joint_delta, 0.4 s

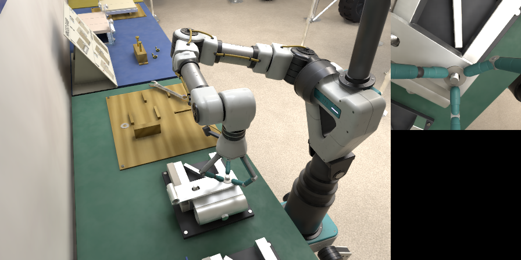R joints 111 22 -90 110 -80 90 82, 417 39 53, 0 0 -100, -99 -11 0, 27, tips 0 -19 167, 18 9 167, -18 9 168. Torso joints 211. Base. Camera 658 509 730, -21 -72 -66, -96 28 0

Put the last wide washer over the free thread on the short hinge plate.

R500500500500500500500512t500493501i506503500m495503500 B500500500
